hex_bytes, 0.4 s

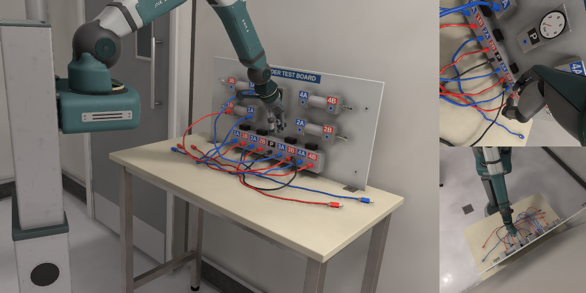R 219 383 1354, 18 96 -22, 53 10 84, 11, tips 18 29 106, 18 66 108, 6 43 74. Base. Camera 1396, 2 31 95, 100 -5 0

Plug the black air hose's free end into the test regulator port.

7AD86D8AD79A9CBAF8E27800800800800800800800800800800800800
